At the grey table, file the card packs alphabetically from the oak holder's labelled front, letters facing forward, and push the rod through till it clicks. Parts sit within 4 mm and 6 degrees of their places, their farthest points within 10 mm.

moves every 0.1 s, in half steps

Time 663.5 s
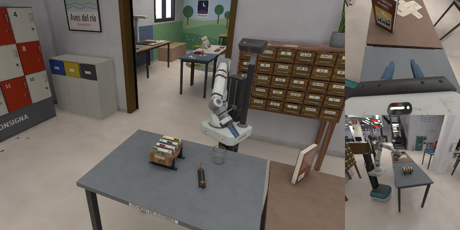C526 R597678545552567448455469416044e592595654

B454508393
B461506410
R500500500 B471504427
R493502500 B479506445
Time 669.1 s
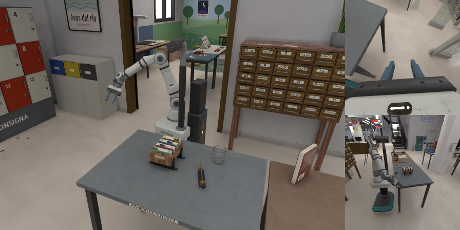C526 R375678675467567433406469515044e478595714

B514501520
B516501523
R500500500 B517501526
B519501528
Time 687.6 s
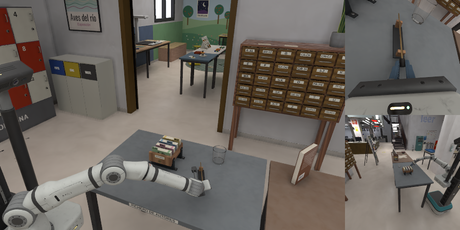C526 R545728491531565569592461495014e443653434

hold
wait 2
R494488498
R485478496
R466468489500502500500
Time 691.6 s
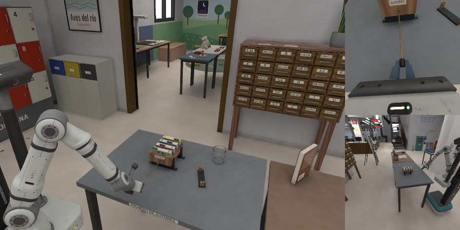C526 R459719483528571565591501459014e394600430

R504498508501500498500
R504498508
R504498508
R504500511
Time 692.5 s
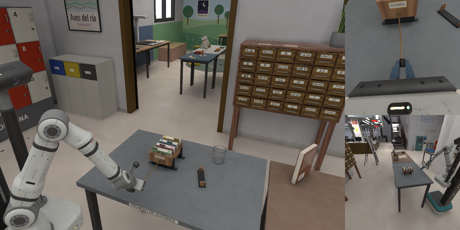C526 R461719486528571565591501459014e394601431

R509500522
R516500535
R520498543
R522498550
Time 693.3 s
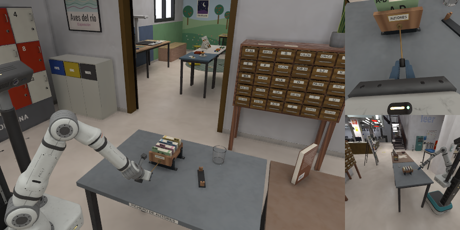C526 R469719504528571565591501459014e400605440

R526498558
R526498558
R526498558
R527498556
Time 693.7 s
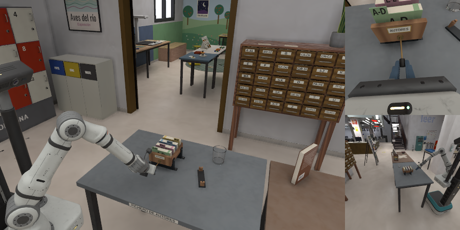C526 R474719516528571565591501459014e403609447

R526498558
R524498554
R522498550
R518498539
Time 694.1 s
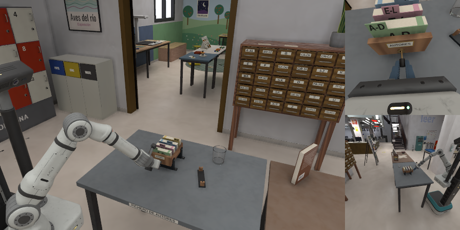C526 R479719528528571565591501459014e406614452

R515500529
R511498521
R509498517
R511498516
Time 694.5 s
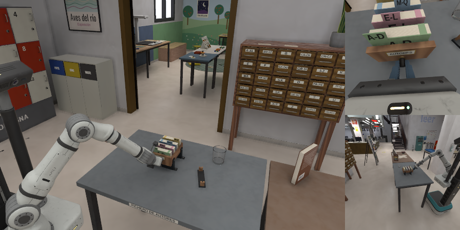C526 R481719532528571565591501460014e407616455

R511498521
R513498523
hold
hold
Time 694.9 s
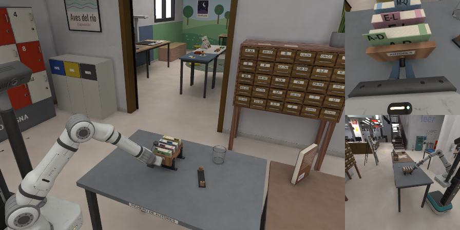C526 R481719532527572564591501460014e407616455

hold
R509498512
R506498505
R504498501
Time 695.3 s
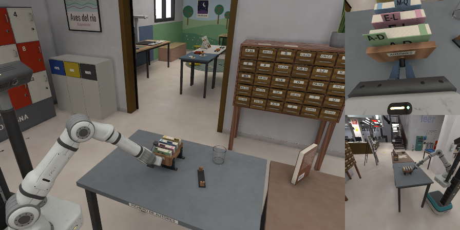C526 R481719532528571564591501460014e407616455

R504498498
hold
hold
R502498497
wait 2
R502498497501500498513
R503498500
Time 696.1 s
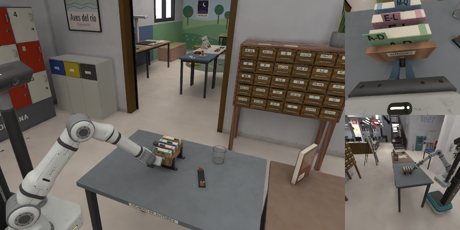C526 R481719532528571565592501460014e407616455

hold
R501500498503500500540
R496500489
R490498477500500500500
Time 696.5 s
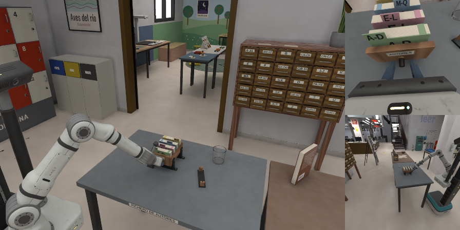C526 R481719532528570565591501460045e407616454

R482492461
R478486450
R474472442
R474458442
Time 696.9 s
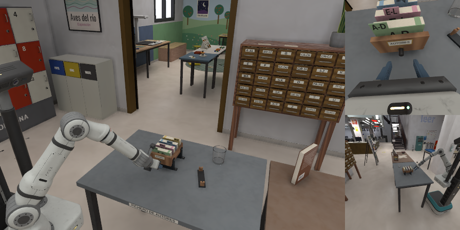C526 R477716522528570565591501459060e403610449

R477448455
R486446469
R492460484
R496474492
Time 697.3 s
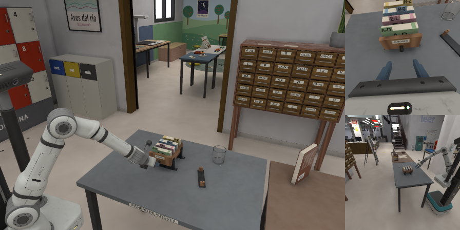C526 R474706515528570565591501460060e396604442

R498488496
hold
hold
hold
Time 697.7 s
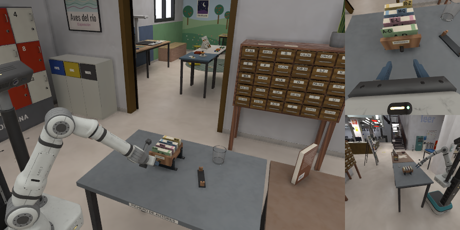C526 R473704514528571565591501460060e395603441

hold
hold
hold
hold
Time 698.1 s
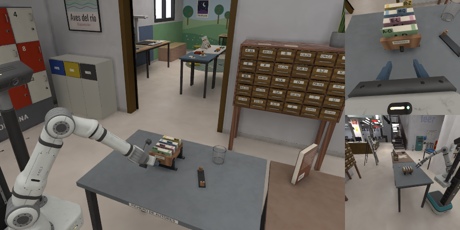C526 R473704514528571565591501460060e395603441

hold
hold
hold
hold
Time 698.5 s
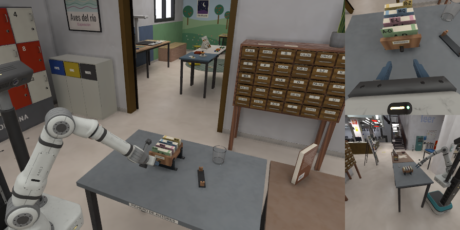C526 R473704514528571565591501460060e395603441

done
